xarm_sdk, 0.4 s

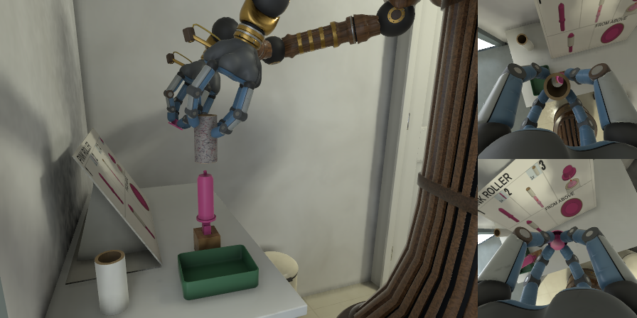R 829 43 297, 49 18 -86, -70 -51 -50, 23, tips 0 -21 178, 22 0 177, 0 22 178, -22 0 178. L 737 274 315, 46 2 -89, 66 -68 32, 47, tips 0 33 179, 34 0 178, 0 -34 179, -34 0 179. Camera 699 944 394, -4 -97 -23, -100 4 0
right.set_servo_cartesian([828.6, 42.6, 297.4, -149.5, -6.9, -58.1])
right.set_gripper_position(102)
right.move_thumb(0.0, -21.1, 177.9)
right.move_index(21.5, -0.3, 177.0)
right.move_middle(0.0, 21.9, 177.8)
right.move_ring(-21.7, -0.3, 177.6)
left.set_servo_cartesian([736.9, 273.8, 314.9, 160.2, -19.0, 51.1])
left.set_gripper_position(204)
left.move_thumb(0.0, 32.5, 178.6)
left.move_index(34.2, 0.0, 178.2)
left.move_middle(0.2, -34.0, 178.5)
left.move_ring(-33.7, 0.2, 178.6)

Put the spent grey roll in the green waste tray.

right.set_servo_cartesian([828.2, 43.4, 297.7, -149.5, -7.0, -58.1])
right.set_gripper_position(35)
right.move_thumb(0.0, -12.1, 172.9)
right.move_index(12.4, -1.0, 172.3)
right.move_middle(-2.0, 8.0, 170.9)
right.move_ring(-8.9, -0.3, 170.8)
left.set_servo_cartesian([720.1, 344.0, 286.5, 160.2, -18.7, 57.5])
left.set_gripper_position(140)
left.move_thumb(0.0, 30.2, 177.9)
left.move_index(31.8, 0.0, 177.5)
left.move_middle(0.1, -29.2, 176.6)
left.move_ring(-29.8, 0.1, 177.0)
